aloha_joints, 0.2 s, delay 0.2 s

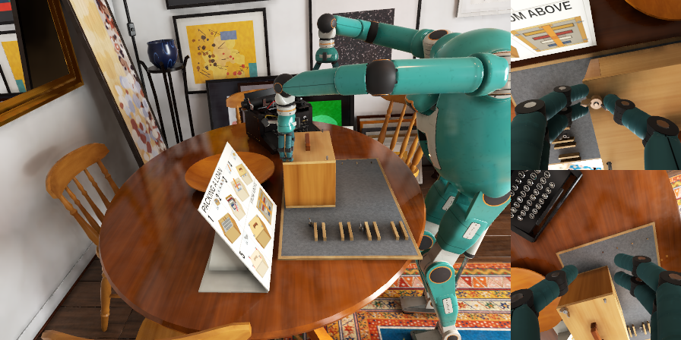R joints 82 75 -51 105 99 -104 -115, 440 -291 337, 0 -1 -100, -96 27 0, 40, tips 0 -29 145, 12 28 146, -12 28 147. L joints 100 34 -91 54 -76 80 -66, 600 124 211, 0 0 -100, -25 -97 0, 16, tips 0 17 146, 12 -16 147, -12 -16 146. Torso joints 480. Base. Camera 567 1274 736, 12 -89 -44, -99 -8 -9
[1.746, 0.602, -1.580, 0.946, -1.322, 1.398, -1.147, 0.13, 0.000, 0.017, 0.146, 0.012, -0.016, 0.147, -0.012, -0.016, 0.146, 1.426, 1.312, -0.891, 1.825, 1.727, -1.807, -1.999, 0.32, 0.000, -0.029, 0.145, 0.012, 0.028, 0.146, -0.012, 0.028, 0.147, 0.480, 0.000, 0.000, 0.000]

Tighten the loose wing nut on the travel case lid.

[1.736, 0.603, -1.555, 0.955, -1.342, 1.406, -1.490, 0.13, 0.000, 0.017, 0.145, 0.012, -0.016, 0.147, -0.012, -0.017, 0.146, 1.426, 1.312, -0.891, 1.826, 1.727, -1.807, -1.998, 0.32, 0.000, -0.029, 0.145, 0.012, 0.028, 0.146, -0.012, 0.028, 0.147, 0.480, 0.000, 0.000, 0.000]
